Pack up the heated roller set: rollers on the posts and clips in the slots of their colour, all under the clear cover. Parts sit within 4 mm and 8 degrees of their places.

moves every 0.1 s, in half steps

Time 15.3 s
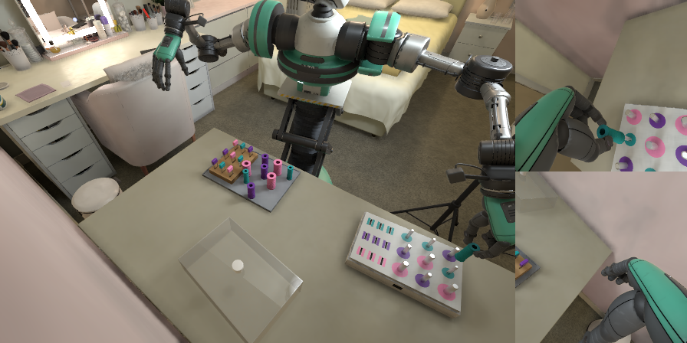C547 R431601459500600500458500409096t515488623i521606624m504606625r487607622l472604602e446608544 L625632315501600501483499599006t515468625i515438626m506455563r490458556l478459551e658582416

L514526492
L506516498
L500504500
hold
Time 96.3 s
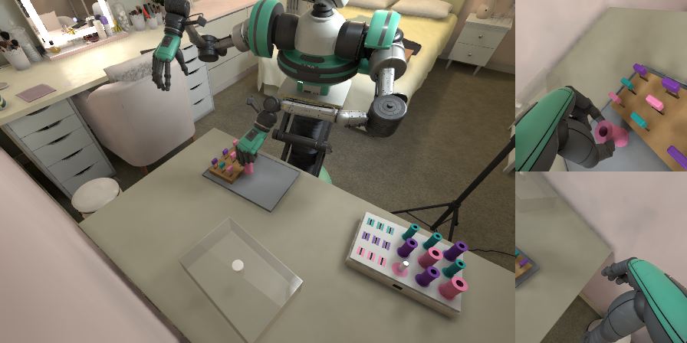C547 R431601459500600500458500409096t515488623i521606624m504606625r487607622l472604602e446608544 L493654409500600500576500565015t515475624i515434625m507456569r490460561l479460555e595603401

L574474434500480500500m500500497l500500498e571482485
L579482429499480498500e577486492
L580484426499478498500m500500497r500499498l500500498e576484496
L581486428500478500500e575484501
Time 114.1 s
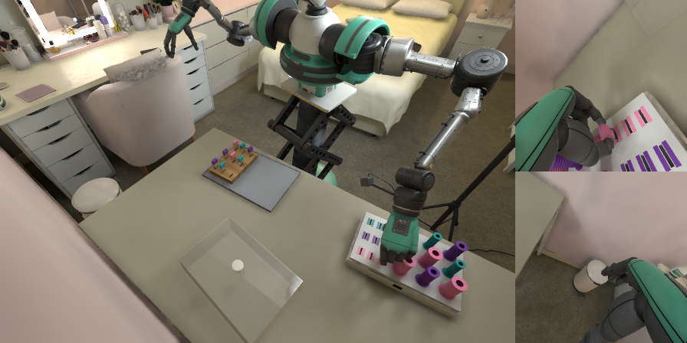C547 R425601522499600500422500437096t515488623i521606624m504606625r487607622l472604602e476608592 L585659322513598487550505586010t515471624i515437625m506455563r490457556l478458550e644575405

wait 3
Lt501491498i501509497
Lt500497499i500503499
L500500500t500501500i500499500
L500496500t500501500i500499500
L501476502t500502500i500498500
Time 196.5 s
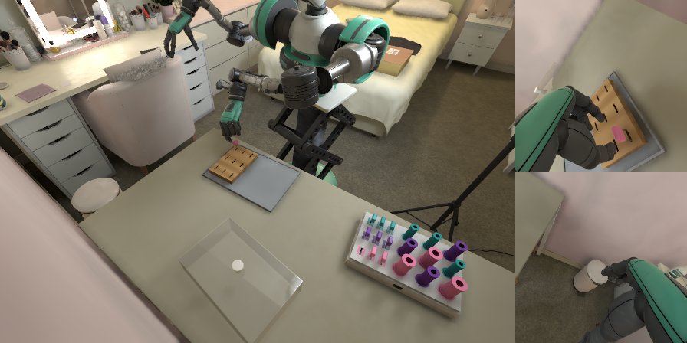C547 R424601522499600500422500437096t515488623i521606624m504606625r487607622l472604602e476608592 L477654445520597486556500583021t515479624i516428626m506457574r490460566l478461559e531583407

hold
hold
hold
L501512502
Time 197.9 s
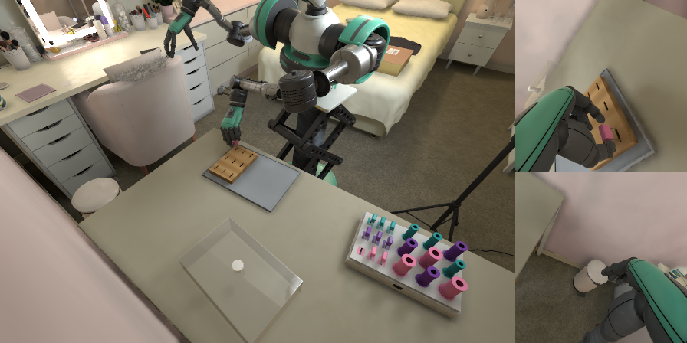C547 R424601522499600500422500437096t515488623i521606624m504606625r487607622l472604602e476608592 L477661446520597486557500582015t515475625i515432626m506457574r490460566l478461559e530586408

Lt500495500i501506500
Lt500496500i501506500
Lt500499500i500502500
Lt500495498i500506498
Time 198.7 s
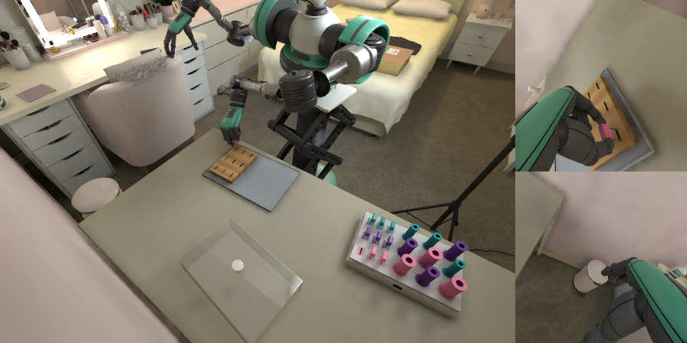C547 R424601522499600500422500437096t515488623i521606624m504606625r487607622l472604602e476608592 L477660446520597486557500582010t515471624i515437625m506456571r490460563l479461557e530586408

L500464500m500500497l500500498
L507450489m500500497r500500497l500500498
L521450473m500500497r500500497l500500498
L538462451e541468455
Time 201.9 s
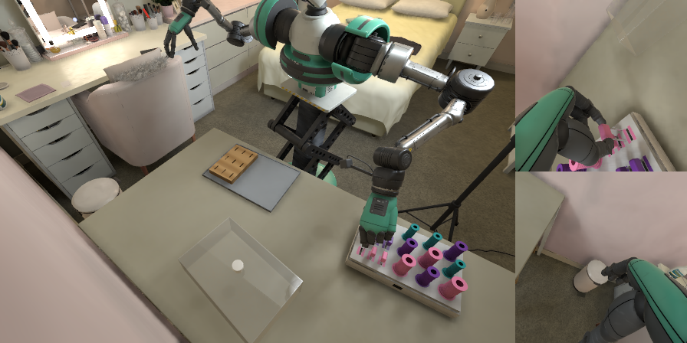C547 R425601522499600500422500437096t515488623i521606624m504606625r487607622l472604602e476608592 L574648329519597488552501586010t515471624i515437625m506455563r490458556l478458551e644588407

hold
hold
hold
L497504503500498506500
L495508506501494510500
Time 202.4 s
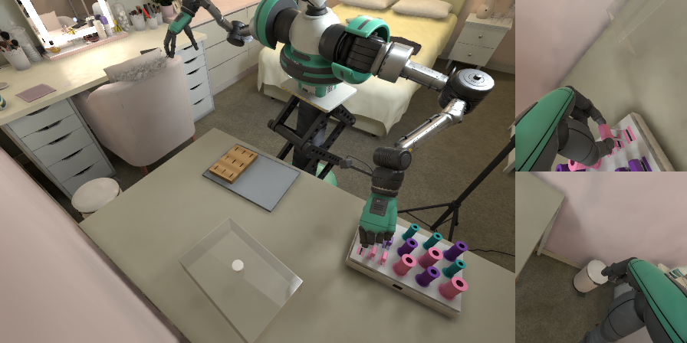C547 R425601522499600500422500437096t515488623i521606624m504606625r487607622l472604602e476608592 L573649329519597487552501586010t515471624i515437625m506455563r490458556l478458551e645588407

L499510502
L502512499
L503512497
L505512494
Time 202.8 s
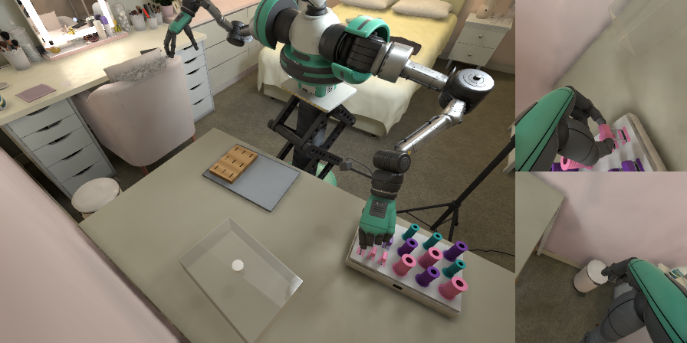C547 R425601522499600500422500437096t515488623i521606624m504606625r487607622l472604602e476608592 L573652330515598488549503587010t515471624i515437625m506455563r490458556l478458551e645588407

L503510495
L501508498
hold
hold
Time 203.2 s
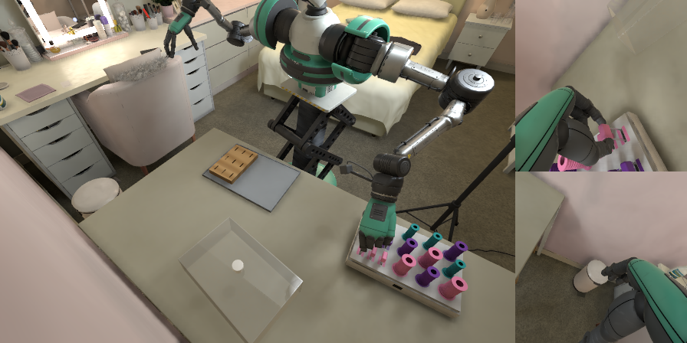C547 R425601522499600500422500437096t515488623i521606624m504606625r487607622l472604602e476608592 L574653329515598488549503587010t515471624i515437625m506455563r490458556l478458551e644588407

L500500500
hold
L500502500
L499510502
L499520502
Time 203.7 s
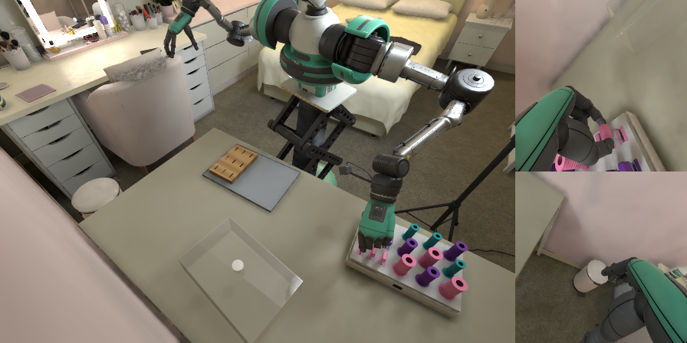C547 R425601522499600500422500437096t515488623i521606624m504606625r487607622l472604602e476608592 L573655329515598488550503587010t515471624i515437625m506455563r490458556l478458551e644588407

L500524500
L500522500
L500512500
hold
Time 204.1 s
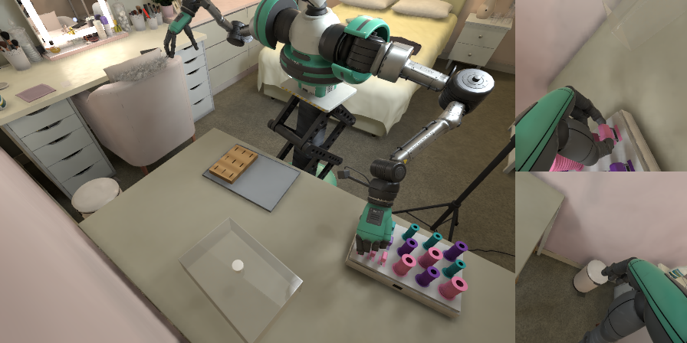C547 R425601522499600500422500437096t515488623i521606624m504606625r487607622l472604602e476608592 L573658329515598488550503587010t515471624i515437625m506455563r490458556l478458551e643588406

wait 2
Lt501492498i501507498
Lt501500500i500500501
Lt500501500i500499500
L500496500t500502500i500499500
L500478500t500502500i500498499
L493458498t500503500i500498500
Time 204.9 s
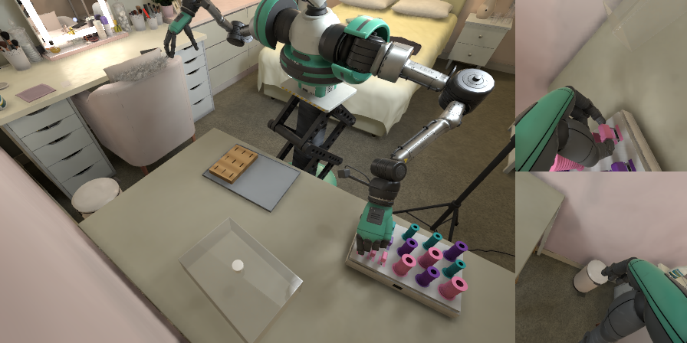C547 R425601522499600500422500437096t515488623i521606624m504606625r487607622l472604602e476608592 L573657329515598488550503587014t515474624i515434625m506455563r490458556l478458551e644588406

L471454494501504502500t500503500i500497500
L445460489503508503500i500496500m500501504r500500503l500502503
L422472483505510503500m500502507r500501504l500501503
L407482482505512503500m500502508r500502507l501502506
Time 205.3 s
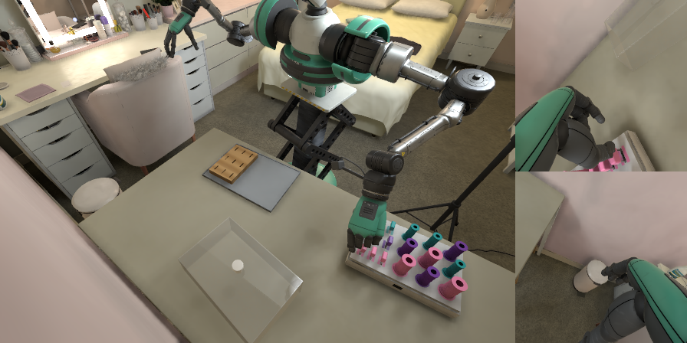C547 R425601522499600500422499437096t515488623i521606624m504606625r487607622l472604602e476608592 L563648327513599490554502584018t515477624i515430625m506456567r490458558l478459553e638585400

L401486481504514505500m500500506l501500504
L403486481504514505500r500500504l500500503
L403486481504512505500m500500502r500500502l500500502
L402488479506512505500m500500502r500500502e420472457
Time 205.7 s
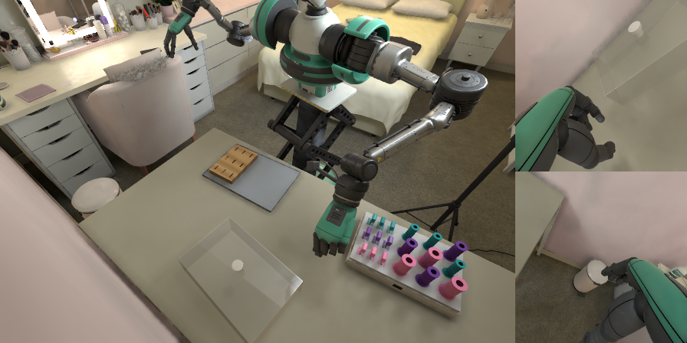C547 R425601522499600500422500437096t515488623i521606624m504606625r487607622l472604602e476608592 L543646324509599492561501579018t515477624i515429625m506457572r490459563l478460557e623580389

L402488479506514505500r500500502e413468461
L402484479504514505500r500500502l500500501
L403486481504512505500
L403486481504512505500
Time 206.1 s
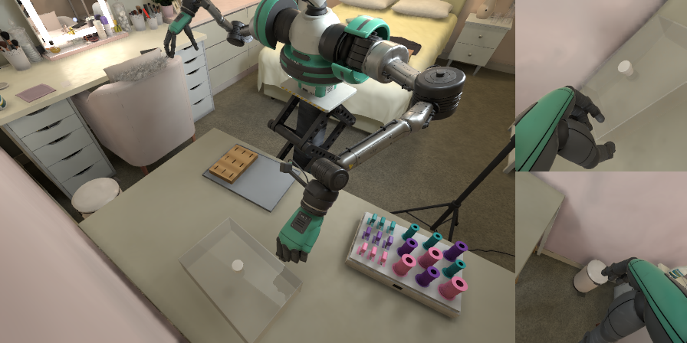C547 R425601522499600500422500437096t515488623i521606624m504606625r487607622l472604602e476608592 L519643319505600496569500572018t515477624i515429625m506457574r490459566l478460559e604575382

L403488481504514505500l501501501
L403488481504514505500
L406490480504514505500
L415496481504512505500
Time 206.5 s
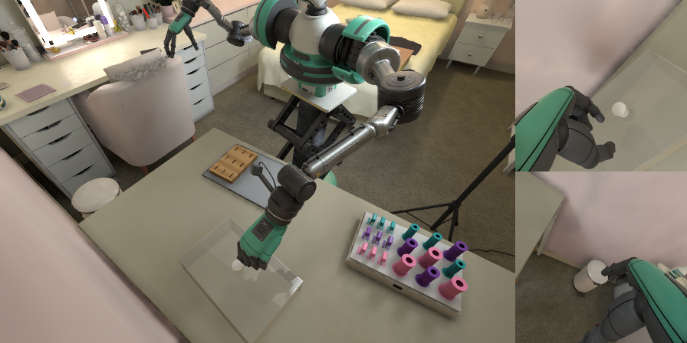C547 R425601522499600500422500437096t515488623i521606624m504606625r487607622l472604602e476608592 L497640315502600499577499564018t515477624i515429625m506457574r490459566l479461560e582576380

L440510488503508503500
L467522495
L489518497
hold
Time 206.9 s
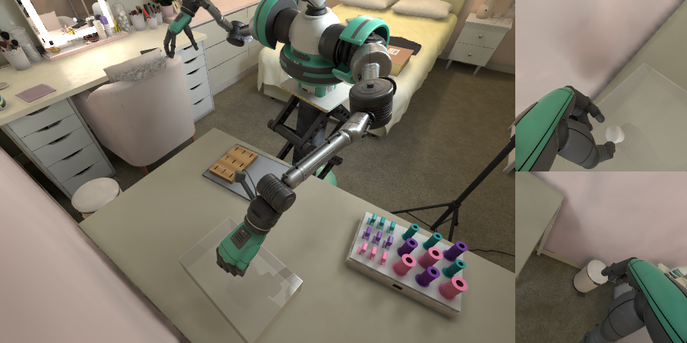C547 R424601522499600500422500437096t515488623i521606624m504606625r487607622l472604602e476608592 L488644314501600501579499561018t515477624i515429625m506457574r490459566l479461560e570581382

hold
hold
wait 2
Lt500501500i500498500m500500501
Lt500508502i501491502m499499510
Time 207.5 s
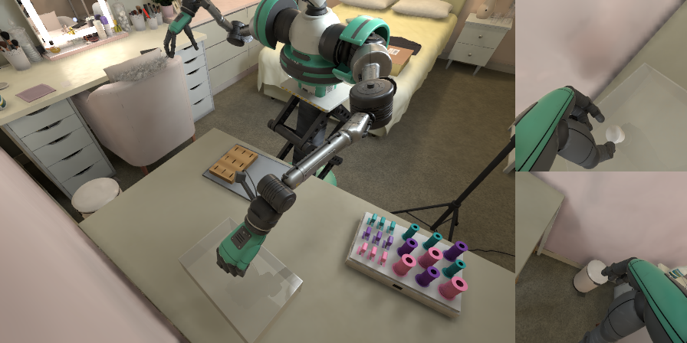C547 R424601522499600500422500437096t515488623i521606624m504606625r487607622l472604602e476608592 L489644313500600500579500562019t515477624i515429625m506457574r490459566l479461560e571581382

Lt500521502i501479502m498486534
Lt500530499i505472499m499457547
Lt501526497i506476497m500445539
Lt501517497i506485497m502456517
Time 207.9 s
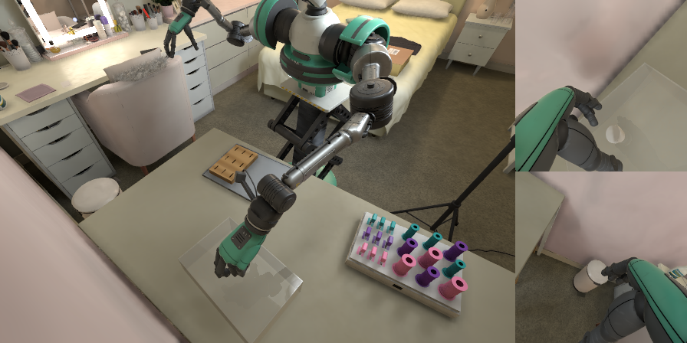C547 R425601522499600500422500437096t515488623i521606624m504606625r487607622l472604602e476608592 L489644313500600500579500562079t515505625i520401626m505421623r490459566l479461560e571581382

Li504494498m502474502
Lm501488499
hold
L498508499t500495501i500508501m500508500
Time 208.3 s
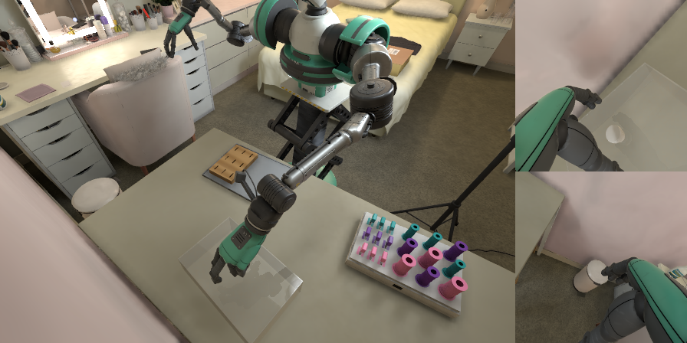C547 R425601522499600500422500437096t515488623i521606624m504606625r487607622l472604602e476608592 L489644313500600500579500562096t515512623i523395624m507394625r490459566l479461560e571581382

L493526496t500489501i500514501m500512500
L493538496t499484501i500516501m500512500
L496540499t499486500i500514500m500512500
L500528500t500487500i500513500m500512500e490508503
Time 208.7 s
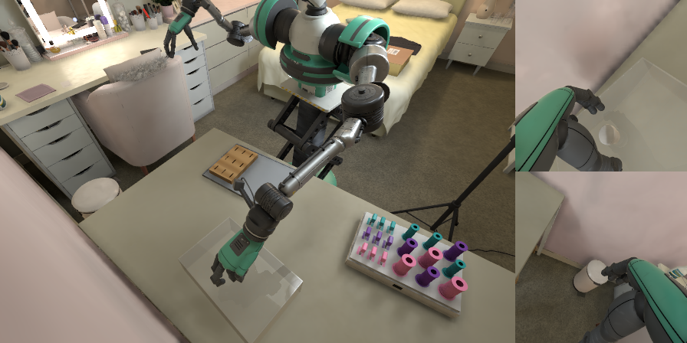C547 R424601522500600500422500437096t515488623i521606624m504606625r487607622l472604602e476608592 L487651313500600501579499562071t515497624i523412625m506409625r490459566l479461560e567585383

L500512500t500487500i500511500m500512500
Lt500494500i500505500m500510500
Lt500496500i500504500m500505500
Lt500497500m500504500
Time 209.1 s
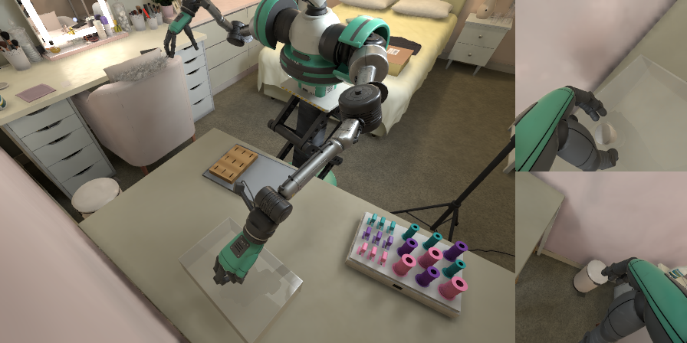C547 R425601522499600500422500437096t515488623i521606624m504606625r487607622l472604602e476608592 L487652313500600500579500562050t515487624i523422625m506422625r490459566l479461560e566585383

Lt500496500
Lt500498500
Lt500499500i500501500m500502500
Lt500494500i500507500m500507500
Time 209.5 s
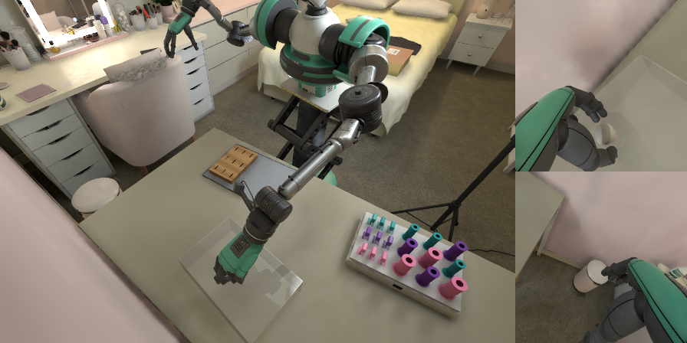C547 R425601522499600500422500437096t515488623i521606624m504606625r487607622l472604602e476608592 L487652313500600500579500562044t515484624i523424625m506425625r490459566l479461560e566585383

Lt500489500i500511500m500512500
Lt500488500i500511500m500512500
Lt500498500i500505500m500504500
Lt500496499i500499500m500499499r500500499l500500499
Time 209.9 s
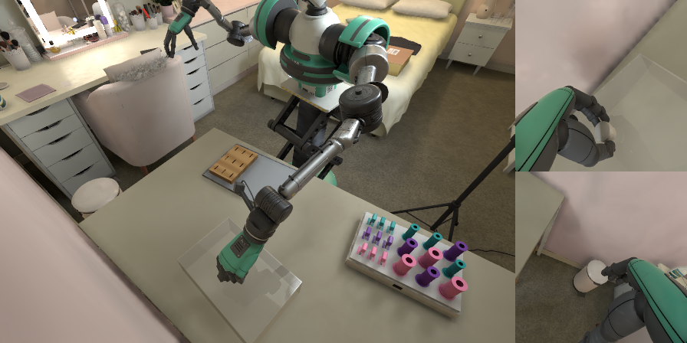C547 R425601522499600500422500437096t515488623i521606624m504606625r487607622l472604602e476608592 L487652313500600500579500562025t515476625i523435625m506435625r490459566l479461560e566585383

Lt501491497i500500499m500500498r500500497l500500497
Lt501486496i499503498m500503497l501500497
L500490500r500500497
L500474500t501487497i499508498m499508498r500500497l501499497
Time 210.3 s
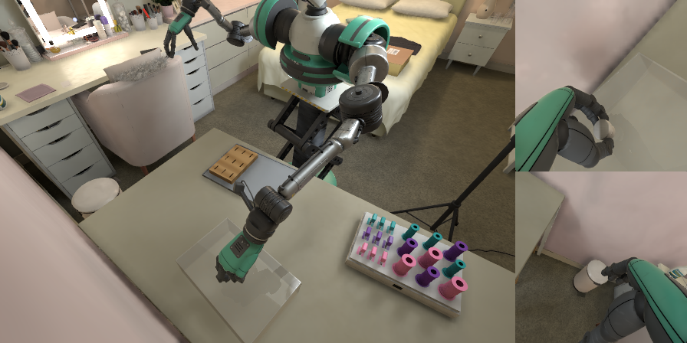C547 R424601522500600500422500437096t515488623i521606624m504606625r487607622l472604602e476608592 L487651313500600500579499562022t515471623i523434624m506434624r490460563l479461557e566585383

L500452500
L501436502r500500497
L501422502t501486497m500507498r500500497l500500498
L500414500t501486496l500500498
